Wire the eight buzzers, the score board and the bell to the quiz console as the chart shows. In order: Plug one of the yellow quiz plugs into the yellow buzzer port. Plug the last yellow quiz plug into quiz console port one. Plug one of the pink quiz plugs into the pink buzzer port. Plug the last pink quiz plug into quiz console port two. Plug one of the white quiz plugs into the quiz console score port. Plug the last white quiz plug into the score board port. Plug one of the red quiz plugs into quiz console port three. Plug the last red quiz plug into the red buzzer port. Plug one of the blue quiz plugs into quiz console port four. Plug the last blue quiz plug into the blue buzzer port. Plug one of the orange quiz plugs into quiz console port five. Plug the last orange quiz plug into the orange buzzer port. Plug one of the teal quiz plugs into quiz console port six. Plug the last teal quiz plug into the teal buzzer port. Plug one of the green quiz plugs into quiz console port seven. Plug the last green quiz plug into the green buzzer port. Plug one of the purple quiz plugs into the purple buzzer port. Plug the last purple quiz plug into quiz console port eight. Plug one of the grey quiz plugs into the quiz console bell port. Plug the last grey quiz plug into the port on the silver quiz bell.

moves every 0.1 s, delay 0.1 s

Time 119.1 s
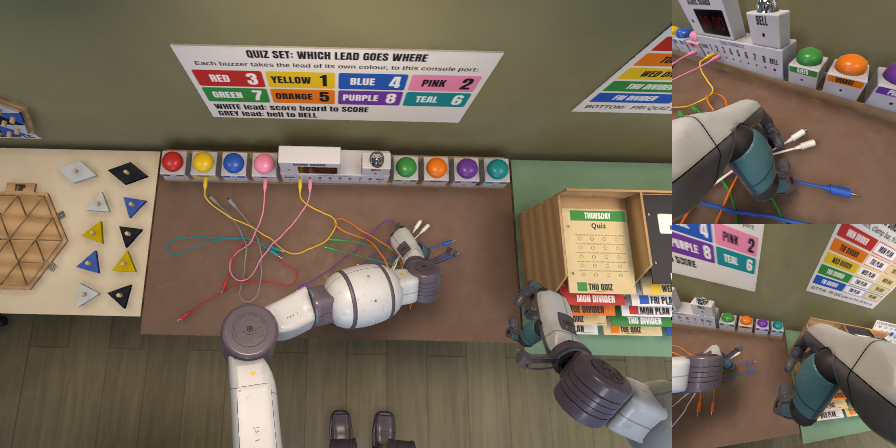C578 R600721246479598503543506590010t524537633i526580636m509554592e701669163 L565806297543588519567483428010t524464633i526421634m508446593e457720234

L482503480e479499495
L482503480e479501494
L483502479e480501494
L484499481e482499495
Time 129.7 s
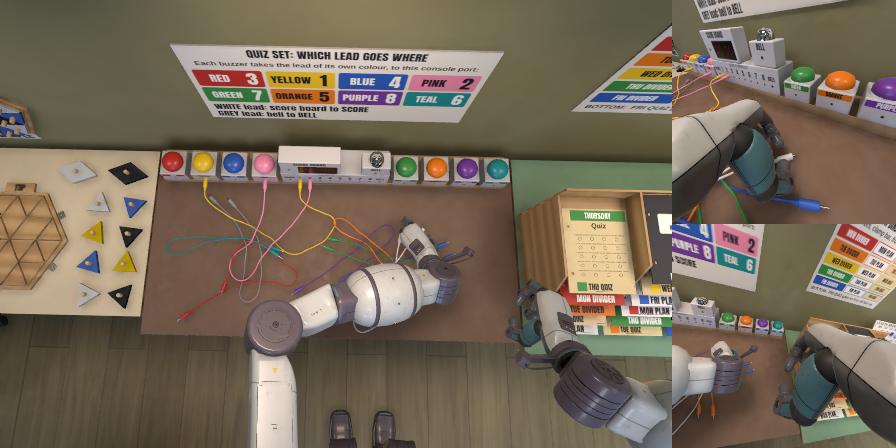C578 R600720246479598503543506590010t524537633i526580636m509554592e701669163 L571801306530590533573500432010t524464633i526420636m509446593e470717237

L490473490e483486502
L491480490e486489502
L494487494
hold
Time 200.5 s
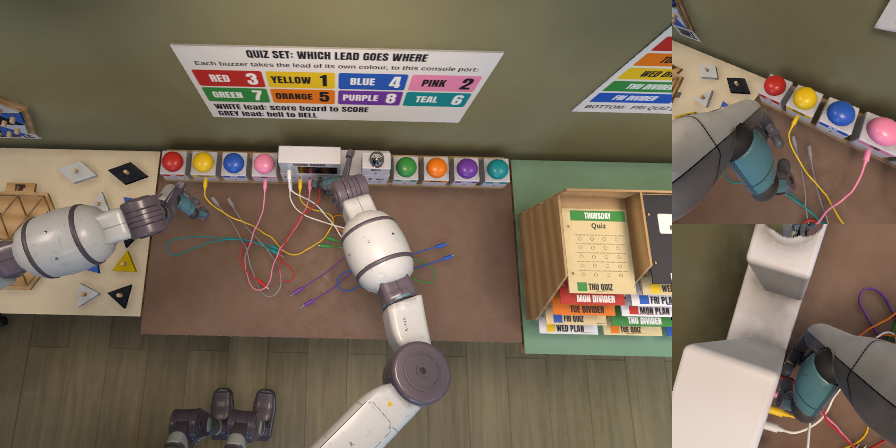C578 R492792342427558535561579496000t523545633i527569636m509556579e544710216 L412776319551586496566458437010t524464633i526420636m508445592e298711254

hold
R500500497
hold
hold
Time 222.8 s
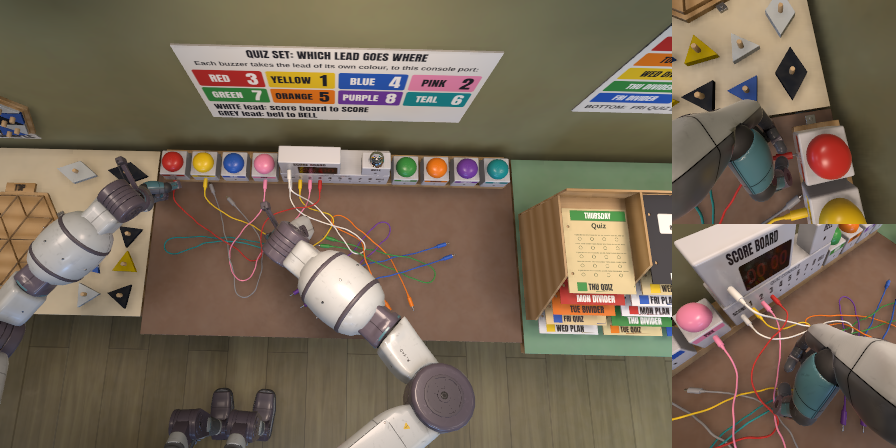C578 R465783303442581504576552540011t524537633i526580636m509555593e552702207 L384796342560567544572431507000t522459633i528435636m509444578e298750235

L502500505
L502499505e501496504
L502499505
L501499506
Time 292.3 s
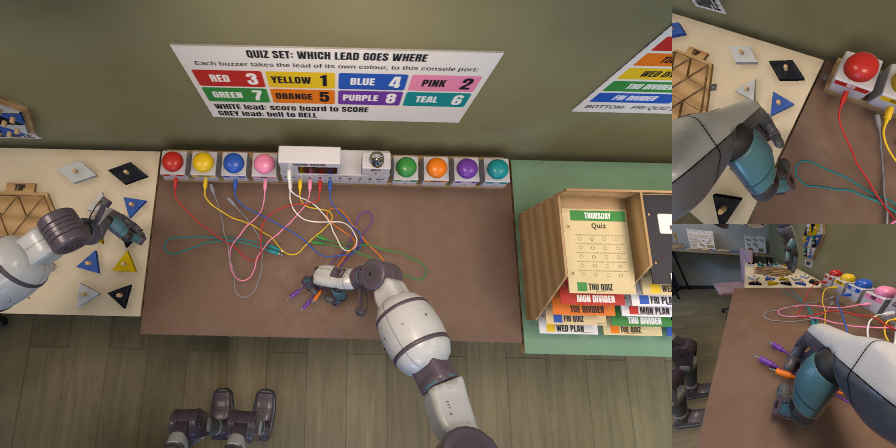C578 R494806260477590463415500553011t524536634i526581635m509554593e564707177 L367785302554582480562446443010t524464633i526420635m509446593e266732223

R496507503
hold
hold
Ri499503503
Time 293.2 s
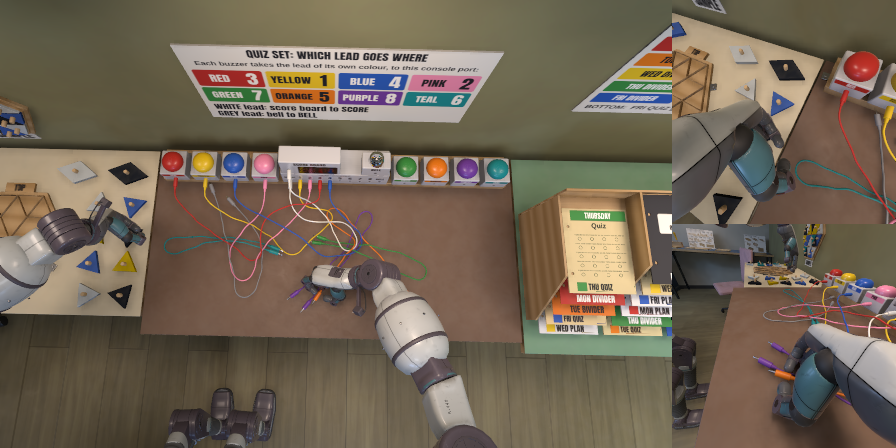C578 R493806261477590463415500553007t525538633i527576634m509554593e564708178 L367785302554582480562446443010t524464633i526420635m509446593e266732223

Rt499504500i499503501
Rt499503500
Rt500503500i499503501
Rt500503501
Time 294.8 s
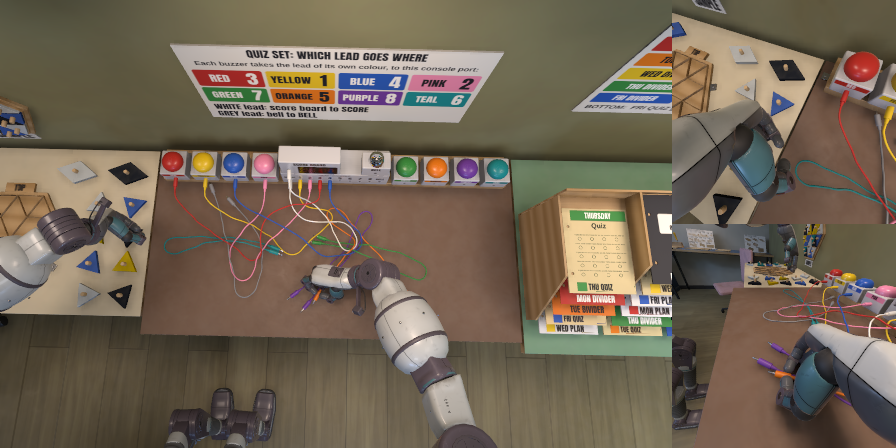C578 R493806261477590463415500553000t524548632i527575633m509554590e564708178 L367785302554582480562446443010t524464633i526420635m509446593e266732223

Rt500502499i500498500m500500498
Rt500503499m500500498
Ri500497500m500500498
R502502500t500502499i500498500m500500499
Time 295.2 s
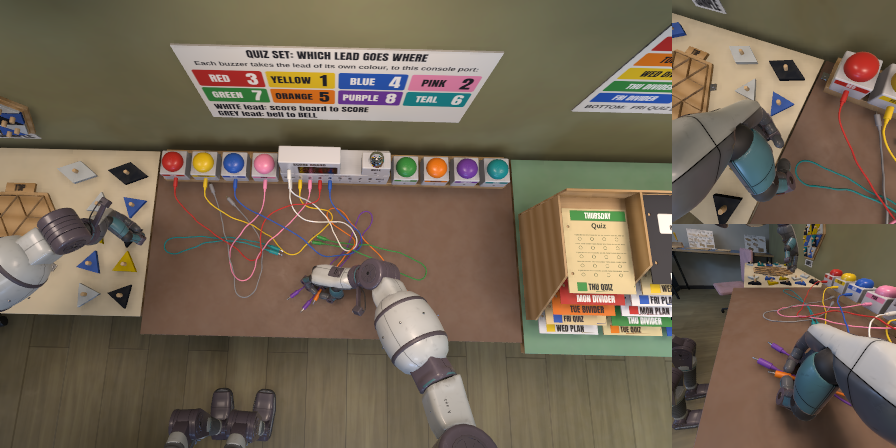C578 R493806261477590463415500553000t524549632i527575633m509554587e564708178 L367785302554582480562446443010t524464633i526420635m509446593e266732223

R502501500t500496500i500501501m500500502
R502501500t500490502i499504502m500500505
R501501500t500489501i499505502m500500506
R502499499
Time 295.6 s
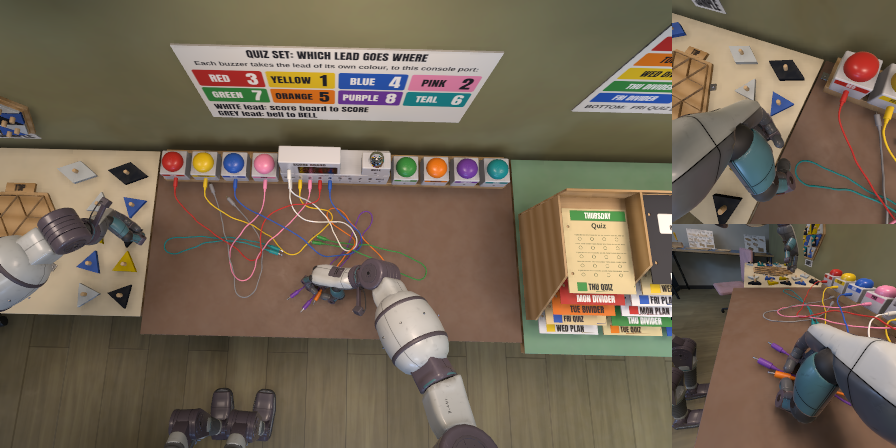C578 R493806260477590463415500553006t524539633i527577634m509554592e564708177 L367785302554582480562446443010t524464633i526420635m509446593e266732223

R503496499t500496500i499505502
R505496497i499504502
R508497495
R510499493i500499500
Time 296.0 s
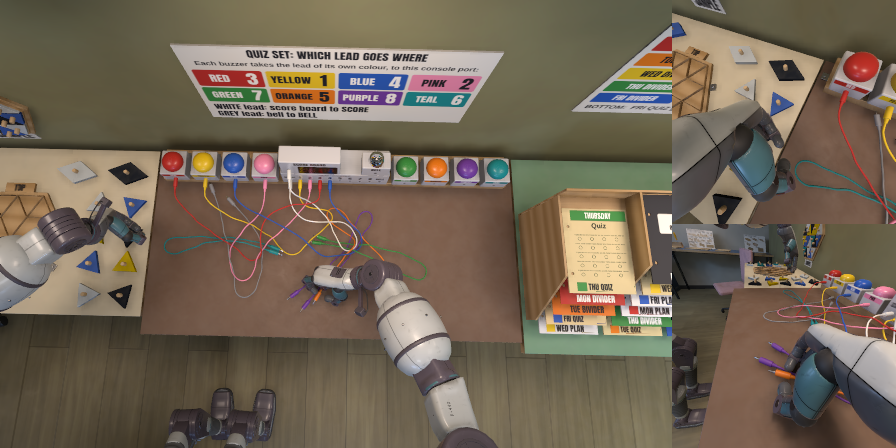C578 R495805259477590463415500553011t524537633i526581636m509554593e565706176 L367786302554582480562446443010t524464633i526420635m509446593e266732223

R511500493
R510501493500500500500
R510503494
R506505496
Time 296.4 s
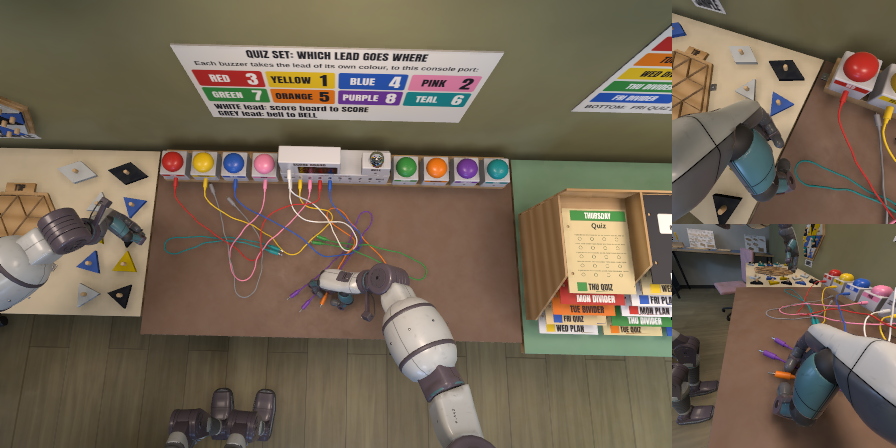C578 R500805257477590463415500553011t524537633i526580636m509554593e566705173 L367785302554582480562446443010t524464633i526420635m509446593e266732223

R502507499
R498507501e499500505
hold
hold
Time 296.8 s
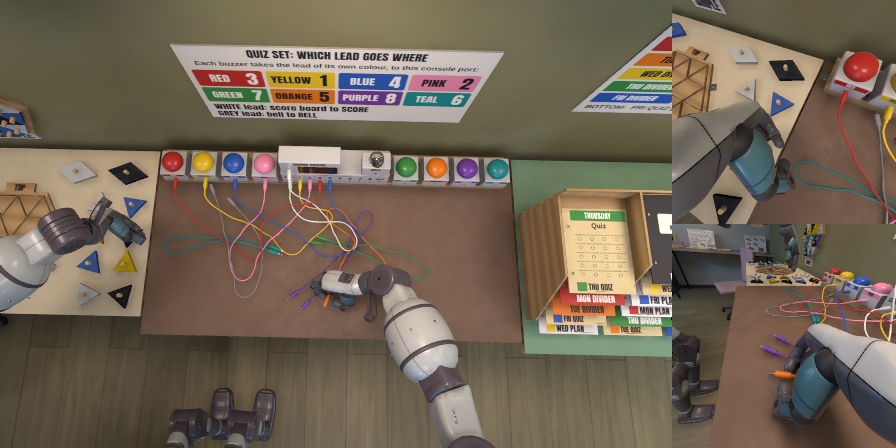C578 R500806257477590463415500553010t525536633i526579635m509554593e566705174 L367786302554582480562446443010t524464633i526420635m509446593e266732223

Rt499500501
hold
Rt499501501i500499501
Rt499504501i500496501
hold
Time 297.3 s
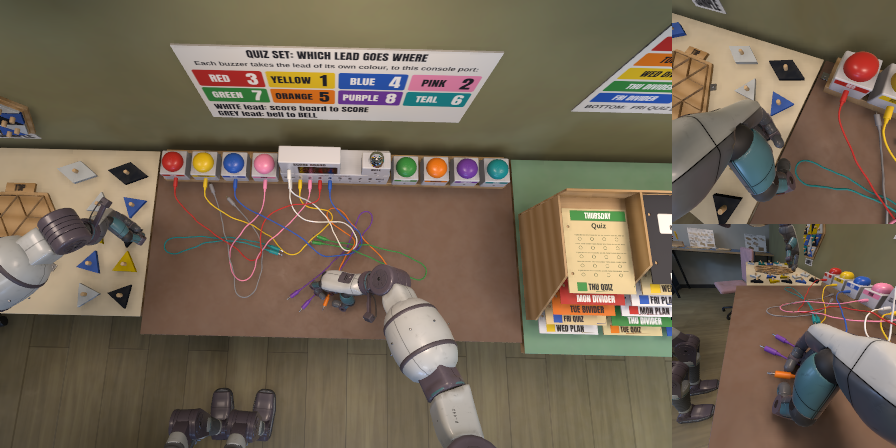C578 R499806257477590463415500553009t525537633i526578635m509554593e566705174 L367785302554582480562446443010t524464633i526420635m509446593e266732223

Rt499504500i500495500
Rt499503500i501495500
Ri501495500
Rt499503500i501495500
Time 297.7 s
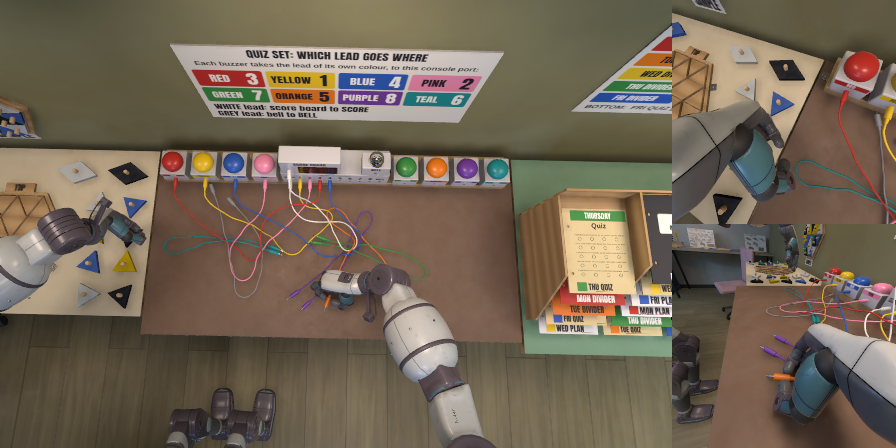C578 R499806257477590463415500553002t525541633i527572635m509554593e566705174 L367785302554582480562446443010t524464633i526420635m509446593e266732223

Ri500495500
Rt499503501i500495500
Rt499501500i500498499
Rt500505498i501495497m500500497
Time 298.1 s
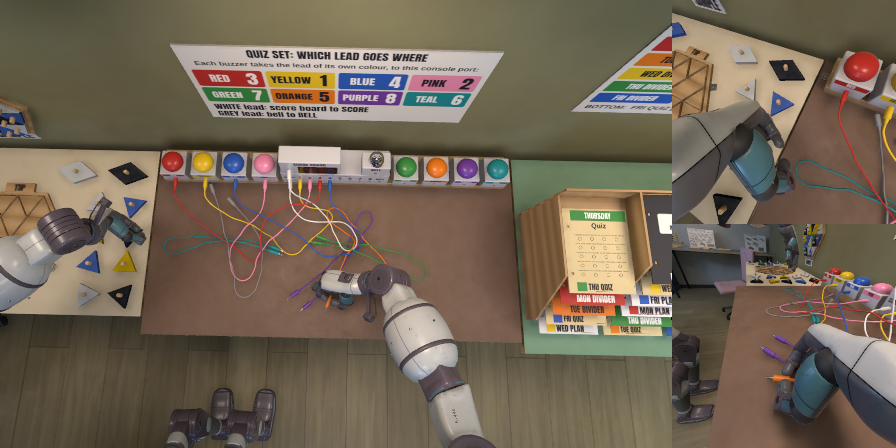C578 R499806257477590463415500553000t525542633i527569636m509554593e566705174 L367785302554582480562446443010t524464633i526420635m509446593e266732223

Rt500509496i502491495m500499496
Rt500509497m500499496
Rm500500496
Rm500500496
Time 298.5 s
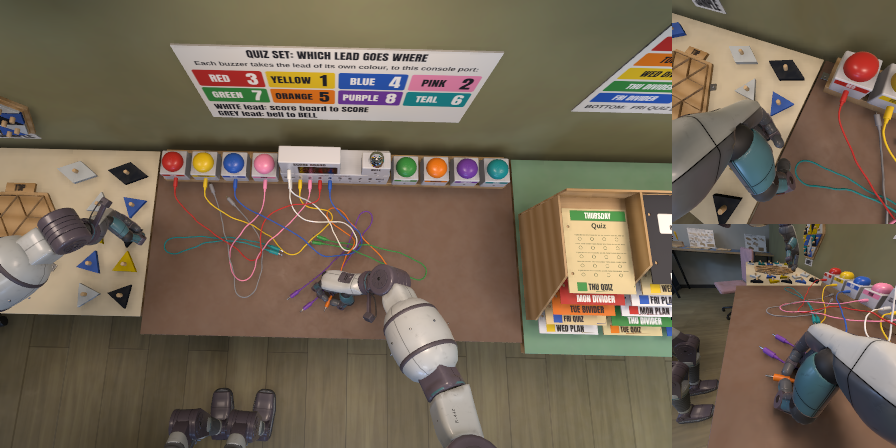C578 R500806257477590463415500553000t525543632i528568635m509554587e566705174 L367785302554582480562446443010t524464633i526420635m509446593e266732223

Rm500500496
Rm500500496
hold
R500503499m500500496
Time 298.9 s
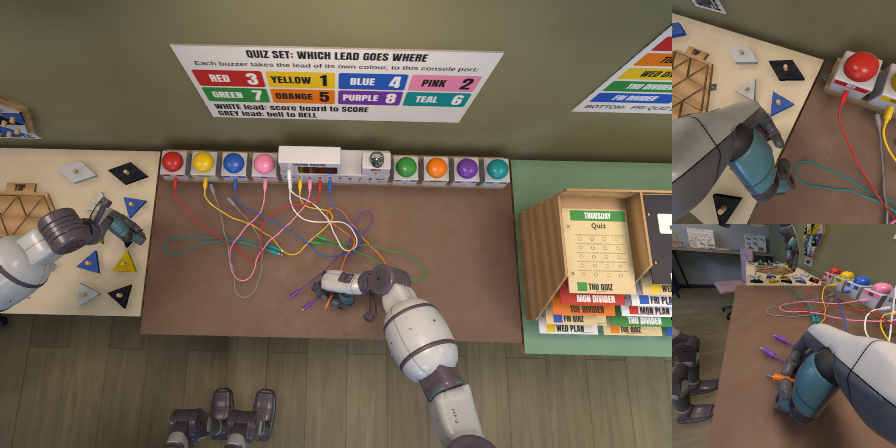C578 R500806257477590463415500553000t525543633i528568635m509554583e566705174 L367785302554582480562446443010t524464633i526420635m509446593e266732223

R500500499
R500497499
R500493500t500509496i501491496m500501498
R500488501t500507497i501494497
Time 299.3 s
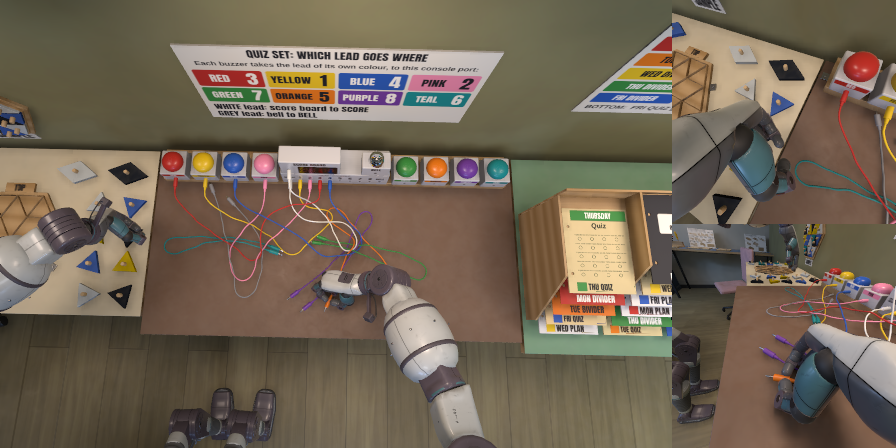C578 R500805257477590463415500553000t525543633i527568635m509554580e566704173 L367785302554582480562446443010t524464633i526420635m509446593e266732223

R500483501t500504498i501496498m500502498
R502478503m500501499
R505474508
R508472512
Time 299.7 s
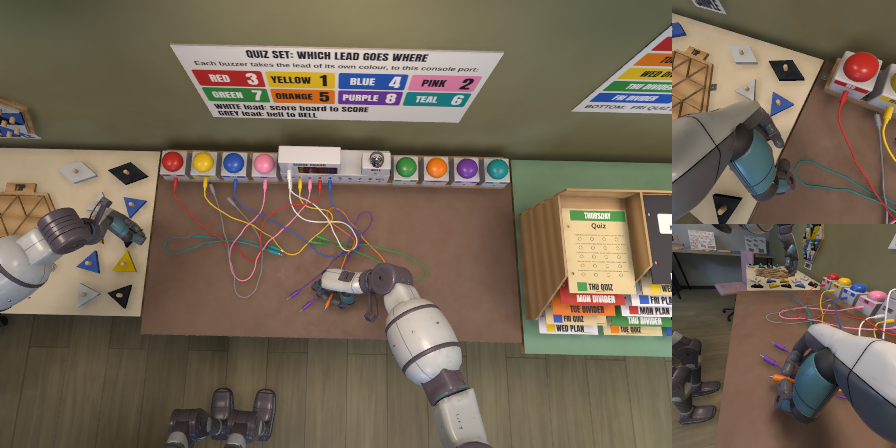C578 R500797258477590463415500553000t525543633i528568635m509556578e567702171 L367785302554582480562446443010t524464633i526420635m509446593e266732223

R507476512
R506482510
R503490506
hold
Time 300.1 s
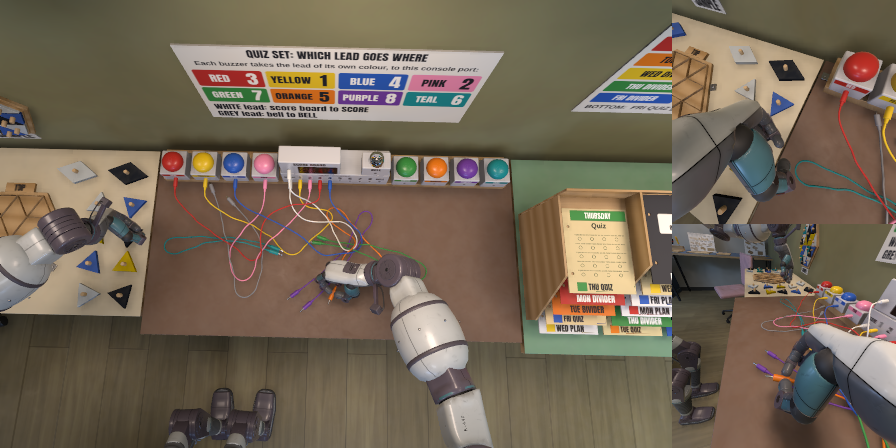C578 R503789262477590463415500553000t525543633i528568635m509556578e567700172 L367786302554582480562446443010t524464633i526420635m509446593e266732223

hold
hold
R500500503499504499500 L511496501500503500500
R501499508498508498500 L523492502499507500500e514498515
R502498513498513496500 L538487503499512500500e523497523
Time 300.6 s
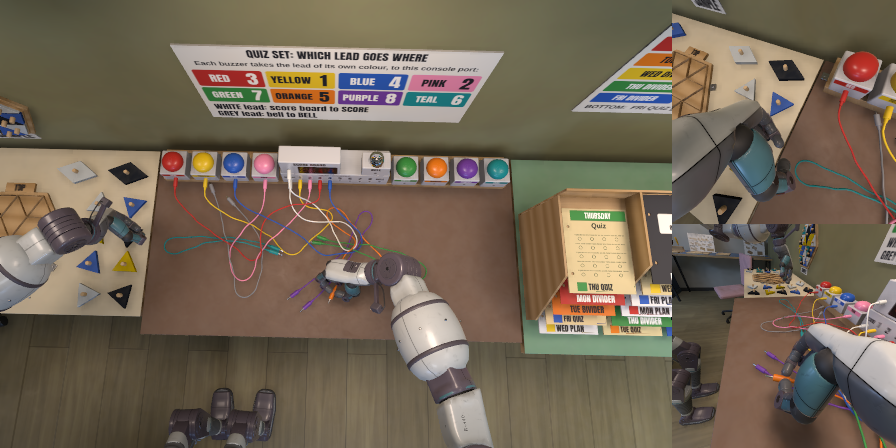C578 R503789263477590463417501556000t525543633i528568635m509556578e567700172 L369784302553582479560446442010t524464633i526420635m509446593e269732225

R502497516497517495500 L546485503499515500500e530497527
R502496517496519495500t500505498i500495498 L554486503499517499500e537500530
R502496518496519495500t500506498i501494497 L556489504499518499500e540501530
R502497518495519495500t500507498 L557497504499519499500e544503529
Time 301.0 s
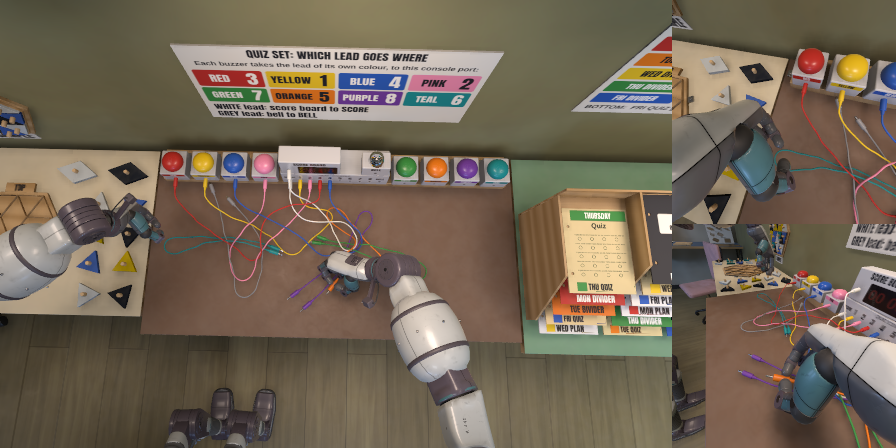C578 R503787269474589464432510573000t525543633i527568636m509556578e567698171 L388779303548581467546444431010t524464633i526420635m509446593e283731237

R502496518495519496500t500508497i501493496 L557503504499519499500e546503526
R502496518495519496500i501492495 L556510503499517499500e546504523
R502496518495519496500t501509496i502491495 L552513502499516499500
R502496518495519497500 L541512502499513499500
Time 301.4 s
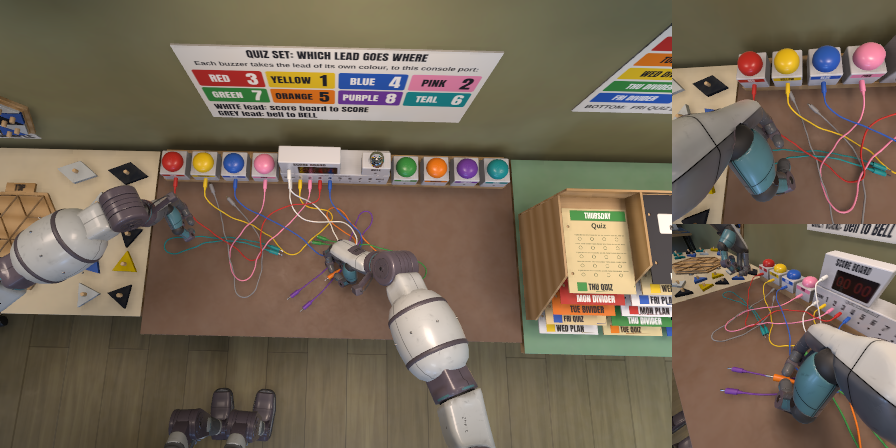C578 R504786276469588464455519587000t524543633i527568636m509556578e567697173 L411781304538580454527442423010t524464633i526420635m509446593e301733247

R502496518494519497500 L528508502500509499500
R502496518494520498500 L513503502
R502496518494520498500e498497509 L504501500
R502497516494519498500e498497509
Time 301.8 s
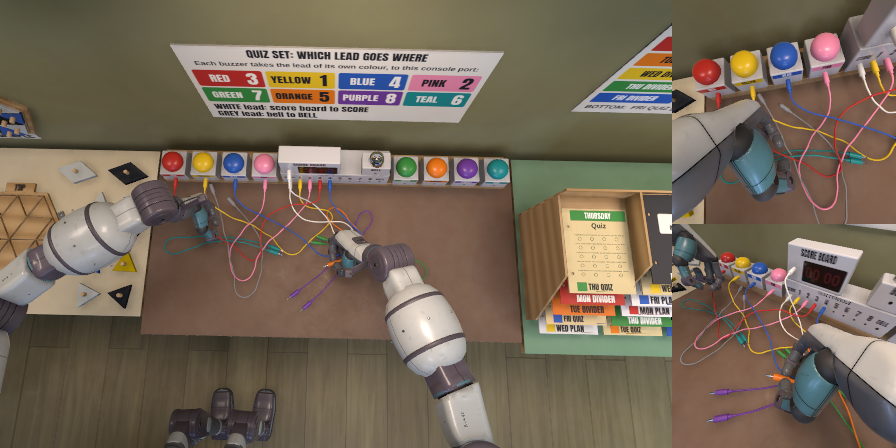C578 R504784285461586466484530594000t525543633i528568636m509556578e567697176 L421784305533579449518442421010t524463633i526420635m509446593e308734250

R502498516494519498500e498497509
R502499516494519499500 L500501500500500500500
R503499517494519500500 L500500501
R503499516494519500500
